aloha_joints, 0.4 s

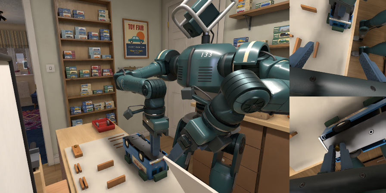R joints 79 3 -87 82 -101 91 100, 431 68 98, 0 0 -100, -36 -93 0, 11. L joints 64 59 -61 99 -71 81 -62, 447 211 163, -7 -56 -82, -99 13 0, 100. Torso joints 450. Base. Camera 773 432 390, -63 -75 -21, -76 64 -2
[1.115, 1.037, -1.067, 1.734, -1.248, 1.415, -1.083, 0.91, 1.379, 0.044, -1.524, 1.431, -1.767, 1.582, 1.751, 0.10, 0.450, 0.000, 0.000, 0.000]

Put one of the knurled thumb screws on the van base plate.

[1.116, 1.036, -1.067, 1.733, -1.248, 1.415, -1.084, 0.91, 1.339, 0.041, -1.481, 1.429, -1.813, 1.616, 2.580, 0.00, 0.450, 0.000, 0.000, 0.000]
